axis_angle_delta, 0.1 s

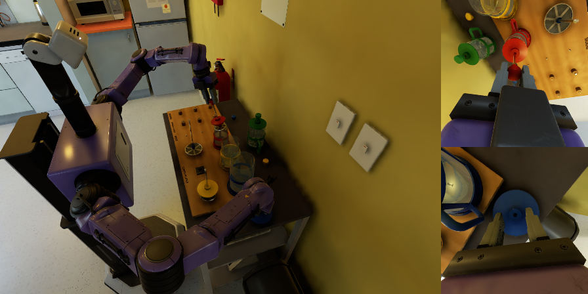R 577 -272 39, 25 26 -93, 71 -70 -1, 42. L 518 173 256, 20 -16 -97, -75 62 -25, 26. Base. Camera 322 -675 818, 18 69 -70, 96 -29 -3

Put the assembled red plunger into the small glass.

right position: 0.0 -0.1 0.0
left position: 1.8 -1.6 -0.6; rotation: 0.64 0.77 0.00 9.2; gripper: 2.3
base: 0.0 0.0 0.0
